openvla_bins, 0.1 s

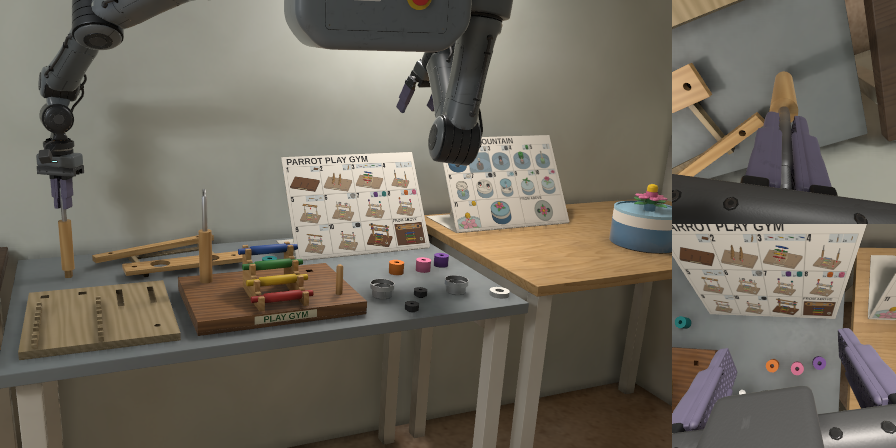R 213 -310 1758, -31 71 64, 83 -13 54, 94. L -665 -51 1637, -4 96 27, -99 -8 14, 11. Base. Camera 615, 3 -96 -28

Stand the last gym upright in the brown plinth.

128 128 128 128 128 128 255 129 121 126 128 129 128 1 128 128 128
